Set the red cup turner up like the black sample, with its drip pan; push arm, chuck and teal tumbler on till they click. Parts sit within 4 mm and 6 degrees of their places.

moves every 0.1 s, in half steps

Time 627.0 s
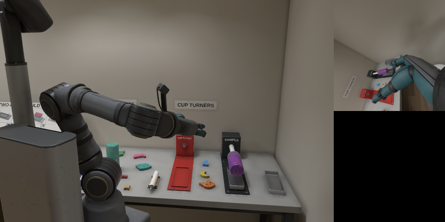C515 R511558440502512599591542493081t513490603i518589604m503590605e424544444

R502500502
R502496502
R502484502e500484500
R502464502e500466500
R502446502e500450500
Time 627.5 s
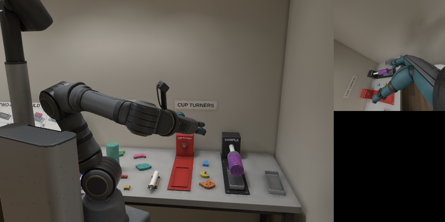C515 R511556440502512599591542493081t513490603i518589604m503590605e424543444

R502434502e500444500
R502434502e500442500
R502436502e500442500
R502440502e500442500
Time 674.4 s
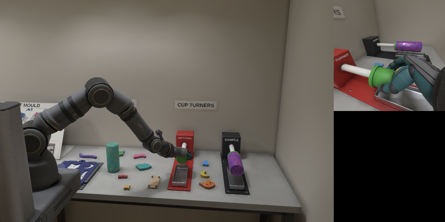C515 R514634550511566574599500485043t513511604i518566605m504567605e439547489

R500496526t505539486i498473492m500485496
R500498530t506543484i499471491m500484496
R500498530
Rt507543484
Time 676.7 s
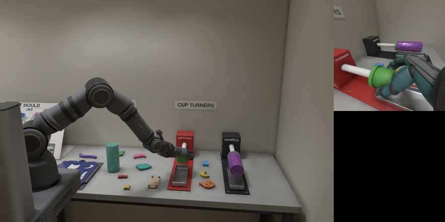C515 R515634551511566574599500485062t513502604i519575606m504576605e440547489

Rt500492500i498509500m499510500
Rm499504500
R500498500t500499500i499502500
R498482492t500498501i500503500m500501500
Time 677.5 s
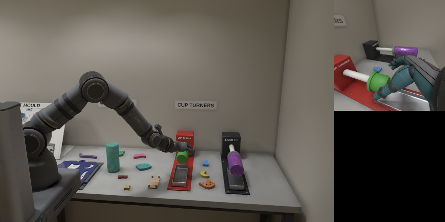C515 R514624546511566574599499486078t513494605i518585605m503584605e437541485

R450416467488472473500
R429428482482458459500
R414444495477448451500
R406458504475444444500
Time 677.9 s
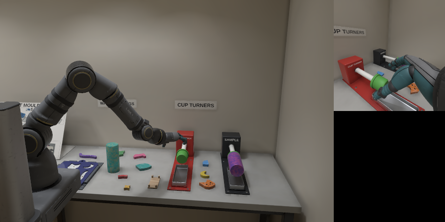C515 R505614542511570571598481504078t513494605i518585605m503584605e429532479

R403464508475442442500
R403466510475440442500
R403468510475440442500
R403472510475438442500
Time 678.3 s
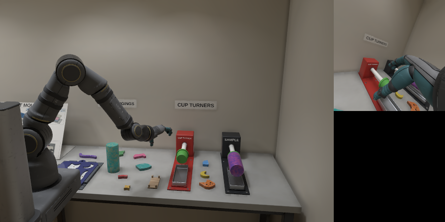C515 R488608543513576563578453541078t513494605i518585605m503584605e421526478

R403474512475438444500
R403478512475436444500
R403482512473436446500
R403488510473434448500
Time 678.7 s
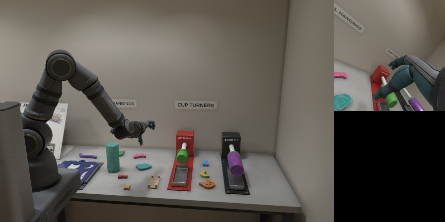C515 R473605545516581557543442569078t513494605i518585605m503584605e414522477

R403492510471434450500
R405496510471432452500
R405500510471430454500
R405504510471430456500
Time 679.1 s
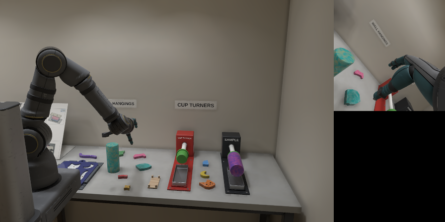C515 R458604546518584550499449586078t513494605i518585605m503584605e407519477

R405508510469430456500
R407510511468430458500
R407510511468430458500
R409510509468430458500
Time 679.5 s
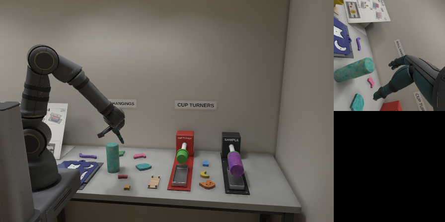C515 R443606547521588543457469585078t513494605i518585605m503584605e400518478

R409510509468432460500
R417510509470438462500
R429510508474448468500
R446508507481460477500
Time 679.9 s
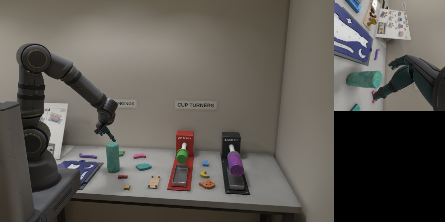C515 R431608548526589537427493568078t513494605i518585605m503584605e393516478

R464504504487472483500
R480502503
R490500501496492496500
R496500502
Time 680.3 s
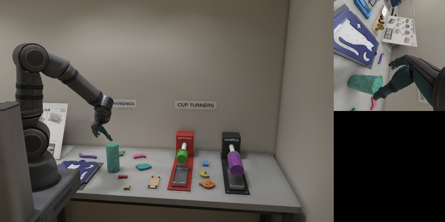C515 R427608548527589536421500561078t513494605i518585605m503584605e391516478

hold
hold
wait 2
R506518508
R511538517
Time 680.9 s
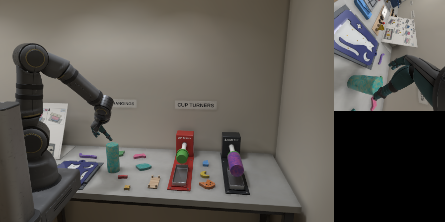C515 R427608549527589536421500561078t513494605i518585605m503584605e391516478

R517554523
R520560527
R519556525e573520520
R517552521
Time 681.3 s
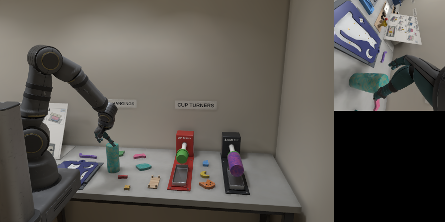C515 R430617552527590535421500561078t513494605i518585605m503584605e402518482

R515546519
R513544519
R513542519
R513542517
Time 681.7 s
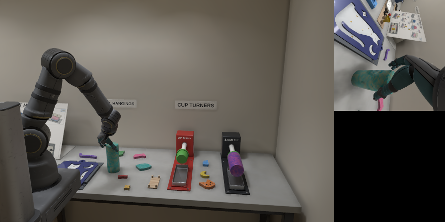C515 R432624555527590535421500561078t513494605i518585605m503584605e411522484

R513538515
R511534513
R507522510
R504512506
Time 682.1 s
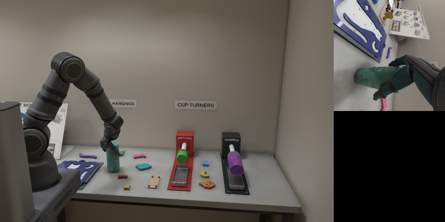C515 R434630557527590535421500561078t513494605i518585605m503584605e417525487

hold
hold
hold
Rt500505500i500495500m500495500
hold
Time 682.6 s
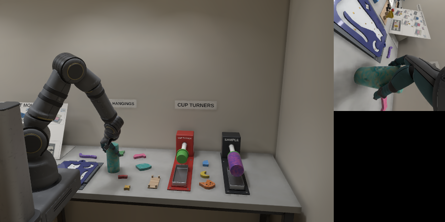C515 R434630558527589535421500561073t513497605i518582606m503582605e417525487

hold
Rt500503500i500496500m500495500
Rt500504500i500496500m500495500
Ri500496500m500495500
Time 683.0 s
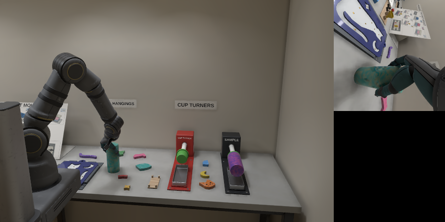C515 R434630558527589535421500561063t513501605i518577606m503576605e417525487

Rt500504500i500496500m500495500
Rt500504500i500496500m500495500
Ri500496500m500495500
Rt500504500i500496500m500495500
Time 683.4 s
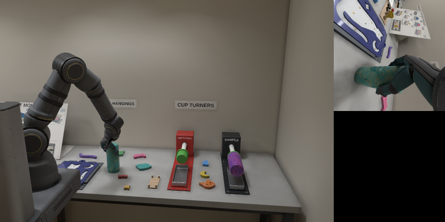C515 R434630558527589535421500561055t513504605i518572605m503571606e417525487

Rt500499500i500496500m500500499
Rt500502500i500499500m500499500
Rt500508500i500496500m500498500
Rt500515500i500493500m500495500
Rt500515499i500492499m500495499
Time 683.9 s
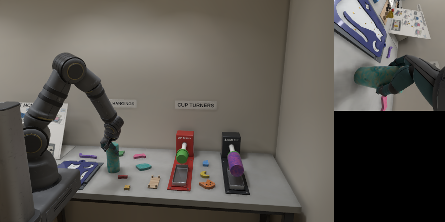C515 R434630558527589535421500561053t513505605i518571606m503571606e417525487

Rt500515499i499491499m500494499
hold
Rm500494499
Rt501514499
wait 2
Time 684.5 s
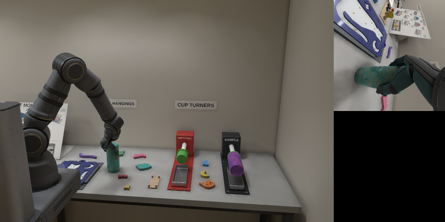C515 R434630558527589535421500561053t513506605i517571605m503570605e417525487

hold
hold
hold
R502498502
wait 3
R500476500
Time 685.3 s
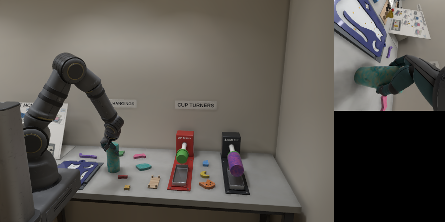C515 R434630558527589535421500561053t513505605i517571605m503570605e417525487

R502450500
R508424494504506504500
R519412489509514511500
R539424476519530521500
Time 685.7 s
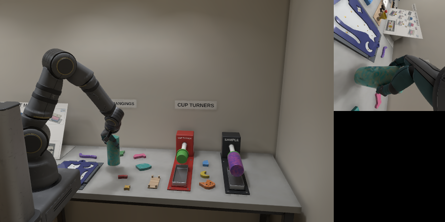C515 R435619557526589537423496564053t513505605i517571605m503570605e411522484

R556444465528544532500
R571470458534556540500t499515499i500491500
R579486455538560542500
R581496453539562544500
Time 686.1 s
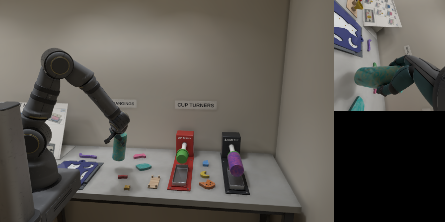C515 R446614551519587546448470580052t513506605i518571606m503570605e410521480

R581500453539562544500
R581500451539564544500e554524467
R581502453537562544500
R581506451537562546500
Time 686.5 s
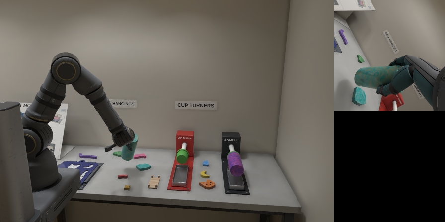C515 R456614545516581556482447582052t512506605i518571606m503570605e419524476

R581508451535560548500
R581512451535560552500
R581516451535558554500
R581522451535556556500
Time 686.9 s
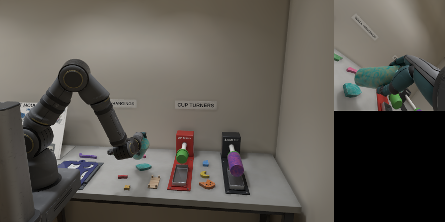C515 R469615537515574566524433570052t512506605i518571606m503570605e426529471

R581526451535552558500
R581530451533550560500
R581532451532548562500t502515499e538544466
R581536453532546564500e534544466
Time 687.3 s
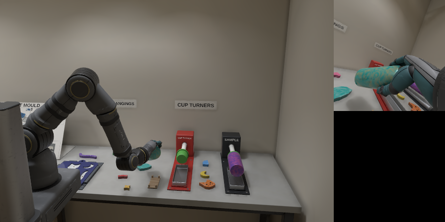C515 R482619530512565575562436546052t512506605i518570606m503570605e433536466

R583540453532544566500
R583542451532542566500
R581544451532542568500
R581544451534542568500
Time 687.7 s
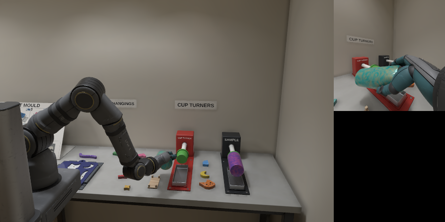C515 R496627521508553584591462515052t513505605i518571606m503570605e438543461

R579544455532540566500
R574542468530538562500
R567538486527532554500
R549530511518524537500
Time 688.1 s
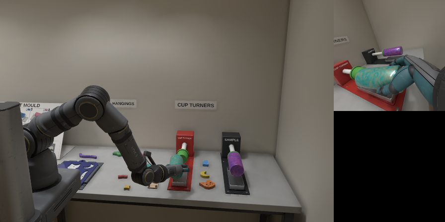C515 R508633517510542590600493493052t513506605i518571606m503570605e442549459

R530520528511514523500
R514510527
R505504518
hold
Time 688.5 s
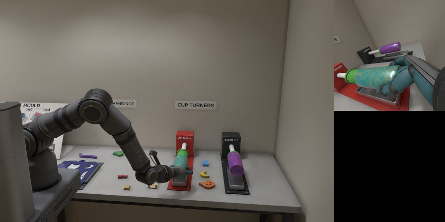C515 R511635520511539591599501488052t513506605i518571606m503570605e444552461

hold
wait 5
R500498508500502500500
R501500514502504498500
R501500520
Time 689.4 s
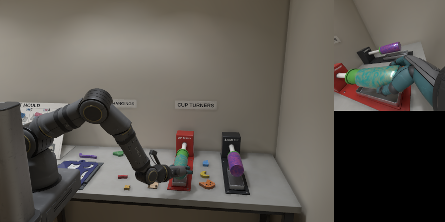C515 R511635521511539591599500487052t513506605i518571606m503570605e444552461

R501500520
R501500518502502500500
R501500516
R503500516
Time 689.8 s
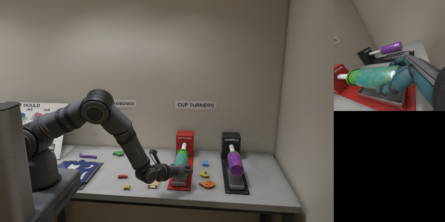C515 R511635524513538592599500486052t513506605i518571606m503570605e444553462

R501498514
R501498512
hold
hold
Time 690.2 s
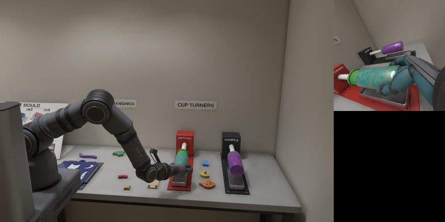C515 R511635526513538592599500486052t513506605i518571606m503570605e445553463

hold
hold
R501500512t503530495i499481497m501489498
R503500522t505549483i499468491m501481495
R504498532t507559473i499460486m501477493
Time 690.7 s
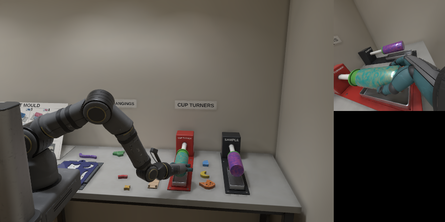C515 R512635527513538592599500486051t513506605i517570605m503570605e445553464

R504498536t507558472
R504498536t507559470i499459484m501475492
R504498536
R502498532
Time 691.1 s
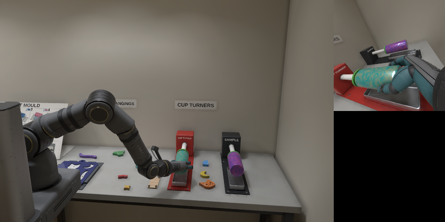C515 R512635533513538592599500486050t512507605i519569605m504570605e446554467

R502498530
R500498528
R500496534
R500496540t511559469
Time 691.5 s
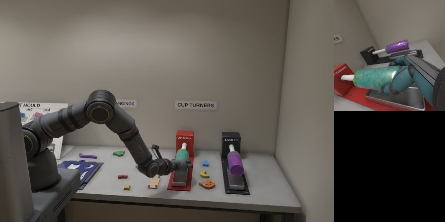C515 R513634534514538591599501485050t509507604i518569605m504570605e446554468

R499496544t510559469
R500496542
hold
hold
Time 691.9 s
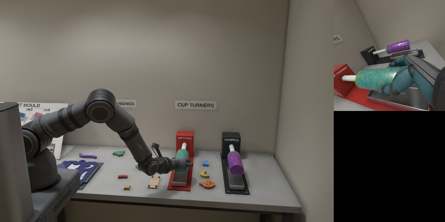C515 R513634536514538591599501485049t508507604i518568605m503570605e446554470

hold
R499502520
R499504510
R498506500
R498508492
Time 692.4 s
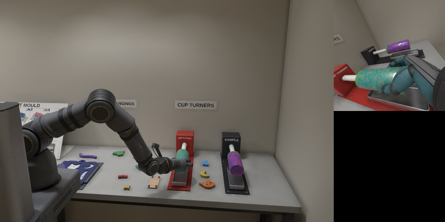C515 R513634536514538591599501485049t508507604i519568605m503570605e446554469

hold
hold
hold
hold
Rt506549482i498469491m500481495
